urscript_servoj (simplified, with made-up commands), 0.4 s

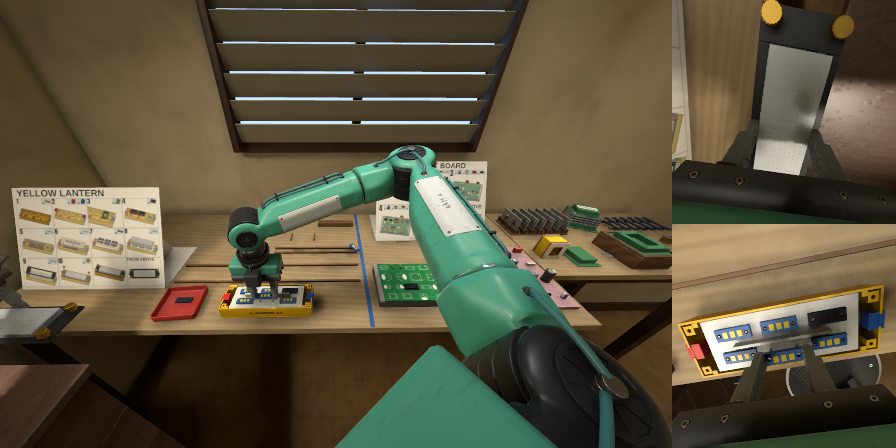R joints 102 36 -108 109 96 -77 108, 539 -136 68, 0 0 -100, -59 -80 0, 43. L joints 90 36 -83 62 -93 96 80, 750 327 127, 0 -1 -100, -81 59 -1, 57. Torso joints 507. Base. Camera 127 -53 546, 66 -50 -56, -61 -80 0
right: servoj([1.7847, 0.6319, -1.8848, 1.9099, 1.6698, -1.3377, 1.8767])
right: rq_move(155)
left: servoj([1.5721, 0.6318, -1.4482, 1.0851, -1.6267, 1.6706, 1.3933])
left: rq_move(122)
set_torso([0.507])
set_base([0.000, 0.000, 0.0000])

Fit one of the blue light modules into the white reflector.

right: servoj([1.7805, 0.6323, -1.8862, 1.9093, 1.6651, -1.3345, 1.8746])
right: rq_move(164)
left: servoj([1.5727, 0.6320, -1.4480, 1.0858, -1.6265, 1.6714, 1.3936])
left: rq_move(133)
set_base([0.000, 0.000, 0.0002])
